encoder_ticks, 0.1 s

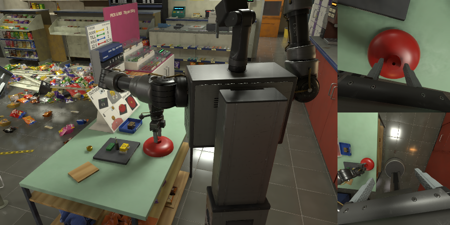R joints 167 -3 -145 86 -29 80 -174, 450 -77 1393, 0 0 -100, 0 -100 0, 110. L joints 84 46 -112 124 -70 -18 56, 386 300 851, 0 0 -100, 94 -33 0, 54. Torso joints 776. Base. Camera -776 280 1623, 88 -4 -47, -5 -100 -2
3944,2010,397,3029,1722,2954,74,110,3004,2576,771,3458,1254,1844,2680,54,776,0,0,2048

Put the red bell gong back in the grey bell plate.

3944,2010,397,3030,1722,2954,74,110,2984,2572,769,3440,1267,1830,2664,14,776,0,0,2048
